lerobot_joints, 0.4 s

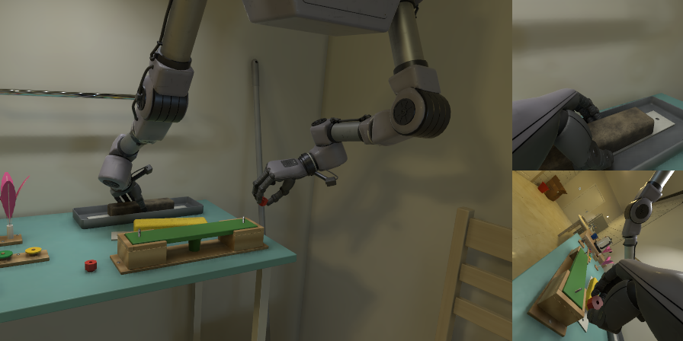R joints -34 -6 115 59 -67 -111, 232 -66 123, 39 32 -87, 7 93 37, 18, tips 14 31 124, 22 64 125, 5 63 125, -12 43 56, -28 40 50. L joints 21 3 44 68 -29 -44, 565 169 36, 16 -51 -84, -98 0 -19, 49, tips 15 -12 124, 23 -78 125, 5 -76 125, -13 -73 121, -33 -72 109. Torso joints 631. Base. Camera -690 556 431, 83 -53 -20, -52 -85 7
{"right_j1.pos": -34.0, "right_j2.pos": -5.6, "right_j3.pos": 115.0, "right_j4.pos": 58.6, "right_j5.pos": -67.5, "right_j6.pos": -110.8, "right_grip.pos": 18, "right_thumb_x.pos": 14.5, "right_thumb_y.pos": 30.6, "right_thumb_z.pos": 123.9, "right_index_x.pos": 21.9, "right_index_y.pos": 63.6, "right_index_z.pos": 125.0, "right_middle_x.pos": 5.0, "right_middle_y.pos": 62.9, "right_middle_z.pos": 125.3, "right_ring_x.pos": -11.8, "right_ring_y.pos": 43.2, "right_ring_z.pos": 55.7, "right_little_x.pos": -27.7, "right_little_y.pos": 40.0, "right_little_z.pos": 50.3, "left_j1.pos": 21.1, "left_j2.pos": 3.2, "left_j3.pos": 43.7, "left_j4.pos": 67.9, "left_j5.pos": -29.2, "left_j6.pos": -43.6, "left_grip.pos": 52, "left_thumb_x.pos": 14.8, "left_thumb_y.pos": -12.4, "left_thumb_z.pos": 124.4, "left_index_x.pos": 23.3, "left_index_y.pos": -78.1, "left_index_z.pos": 125.5, "left_middle_x.pos": 5.0, "left_middle_y.pos": -75.6, "left_middle_z.pos": 124.9, "left_ring_x.pos": -13.1, "left_ring_y.pos": -73.2, "left_ring_z.pos": 121.4, "left_little_x.pos": -33.3, "left_little_y.pos": -71.9, "left_little_z.pos": 109.5, "t1.pos": 630.9, "forward.pos": 0.0, "left.pos": 0.0, "turn_left.pos": 0.0}

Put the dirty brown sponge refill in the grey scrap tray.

{"right_j1.pos": -34.0, "right_j2.pos": -5.6, "right_j3.pos": 115.1, "right_j4.pos": 58.6, "right_j5.pos": -67.5, "right_j6.pos": -110.8, "right_grip.pos": 3, "right_thumb_x.pos": 16.7, "right_thumb_y.pos": 47.8, "right_thumb_z.pos": 118.7, "right_index_x.pos": 20.9, "right_index_y.pos": 53.3, "right_index_z.pos": 121.8, "right_middle_x.pos": 5.0, "right_middle_y.pos": 55.8, "right_middle_z.pos": 122.7, "right_ring_x.pos": -11.6, "right_ring_y.pos": 43.5, "right_ring_z.pos": 55.3, "right_little_x.pos": -27.4, "right_little_y.pos": 39.7, "right_little_z.pos": 50.6, "left_j1.pos": 21.1, "left_j2.pos": 3.2, "left_j3.pos": 43.6, "left_j4.pos": 67.9, "left_j5.pos": -29.3, "left_j6.pos": -43.6, "left_grip.pos": 65, "left_thumb_x.pos": 14.8, "left_thumb_y.pos": -8.1, "left_thumb_z.pos": 124.4, "left_index_x.pos": 23.7, "left_index_y.pos": -84.8, "left_index_z.pos": 125.6, "left_middle_x.pos": 5.0, "left_middle_y.pos": -85.5, "left_middle_z.pos": 125.0, "left_ring_x.pos": -14.2, "left_ring_y.pos": -84.6, "left_ring_z.pos": 121.4, "left_little_x.pos": -35.6, "left_little_y.pos": -85.5, "left_little_z.pos": 109.5, "t1.pos": 630.9, "forward.pos": -0.1, "left.pos": 0.1, "turn_left.pos": 0.0}
